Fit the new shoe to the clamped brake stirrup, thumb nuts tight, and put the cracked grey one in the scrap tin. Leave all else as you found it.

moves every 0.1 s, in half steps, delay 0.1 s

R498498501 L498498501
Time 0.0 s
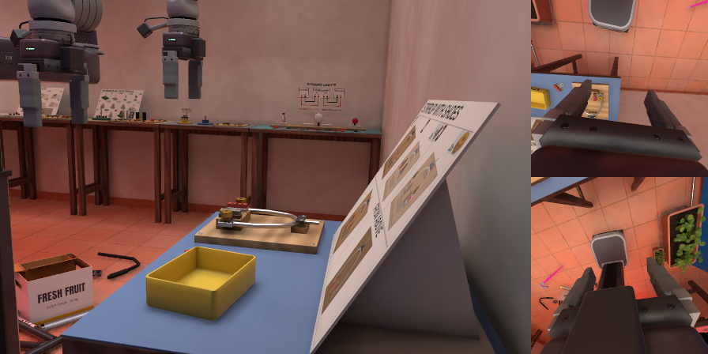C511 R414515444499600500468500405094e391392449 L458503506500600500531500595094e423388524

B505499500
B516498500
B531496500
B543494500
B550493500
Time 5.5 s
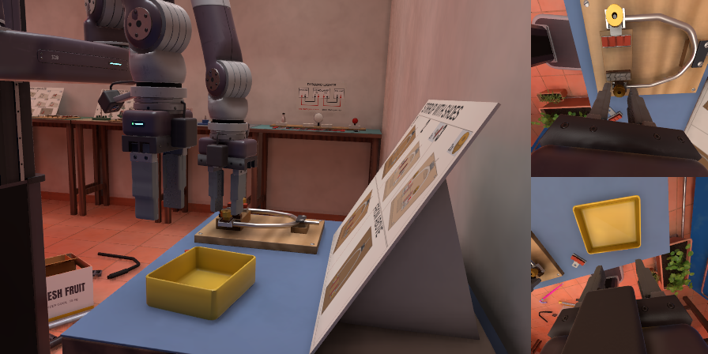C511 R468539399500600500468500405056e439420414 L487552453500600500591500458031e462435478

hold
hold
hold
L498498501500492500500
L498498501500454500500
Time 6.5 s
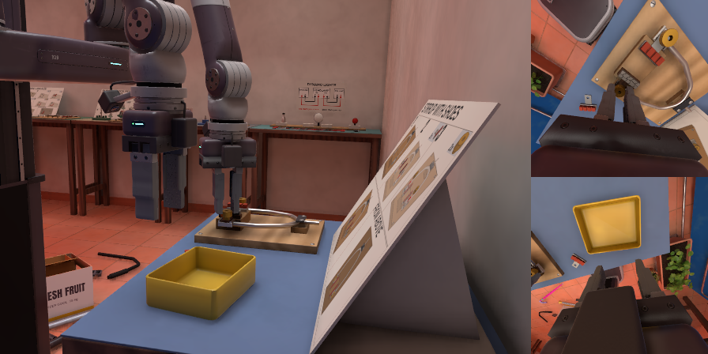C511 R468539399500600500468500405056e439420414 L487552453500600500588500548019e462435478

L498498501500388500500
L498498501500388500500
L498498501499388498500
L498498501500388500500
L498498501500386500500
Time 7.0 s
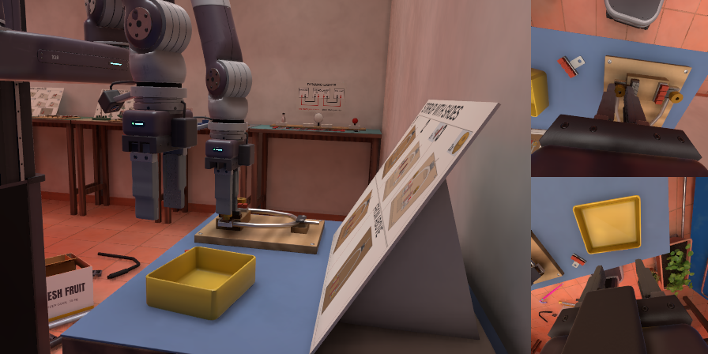C511 R468539399500600500468500405056e439420414 L487552453500600500505500600019e462435478

L497498500500386500500
L498498501502388499500
L500498500500388500500
L500498500499388498500
L498498501499386498500
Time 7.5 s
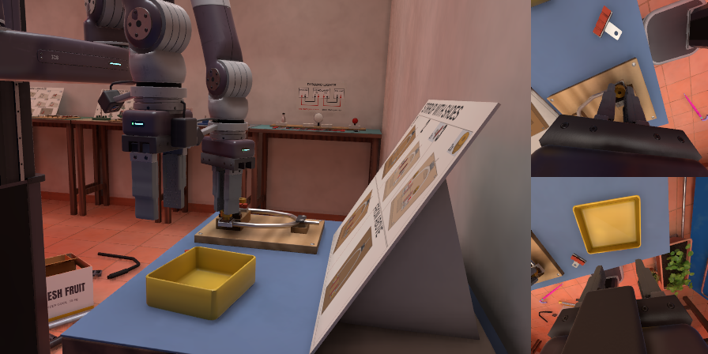C511 R468539399500600500468500405056e439420414 L487552453500600500417500556018e462435478

L498498501500388500500
L498498501500388500500
L498498501500386500500
L498498501502394499500
L498498501502432499500
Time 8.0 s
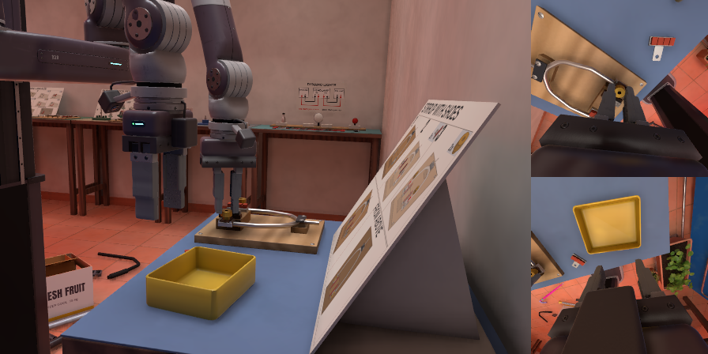C511 R468539399500600500468500405056e439420414 L487552453500600500409500460018e462435478

hold
hold
hold
L498498501499500498510
hold
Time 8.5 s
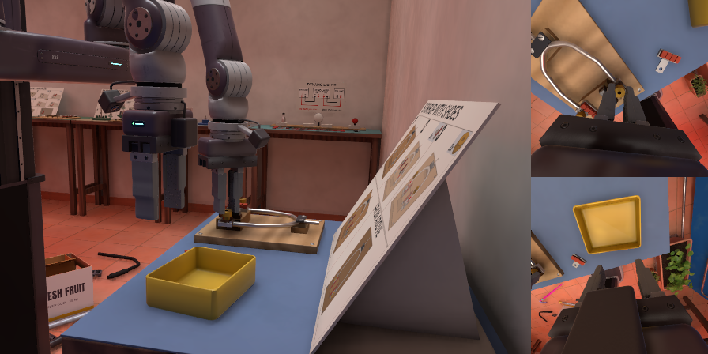C511 R468539399500600500468500405056e439420414 L487552453500600500414500450029e462435478

L498498501500500500500
hold
L498498501500526500500
L497498503500574500500
L498496504498610501500
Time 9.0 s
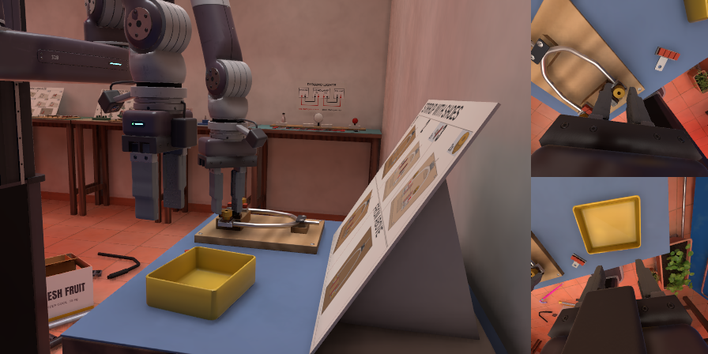C511 R468539399500600500468500405056e439420414 L487552453500600500404500471028e462435478

L498496504498622501500
L500496503500622500500
L498496501500624500500
L498496501500624500500
L498498501498622501500
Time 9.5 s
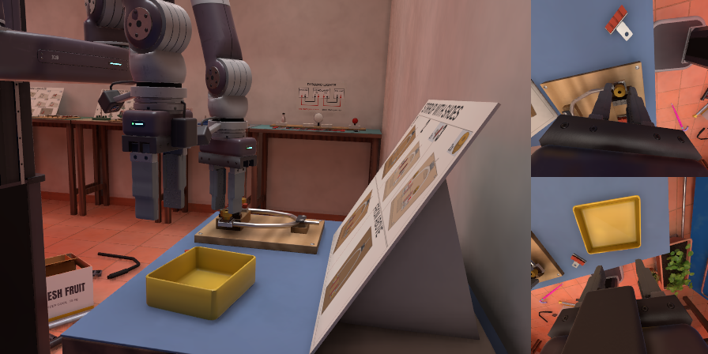C511 R468539399500600500468500405056e439420414 L487551453500600500432500573028e462434478

L498498501498622501500
L500498503500622500500
L500498503500622500500
L498498501500622500500
L497498503500622500500
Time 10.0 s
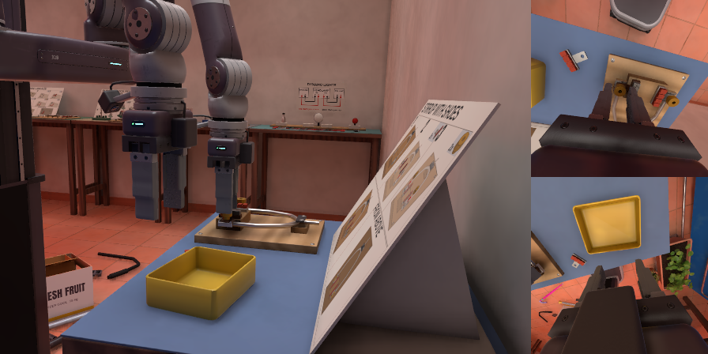C511 R468539399500600500468500405056e439420414 L487551453500600500536500593028e462434479

L498498501500622500500
L500500503498624501500
L500500503498622501500
L497498503500622500500
L497498503500622500500
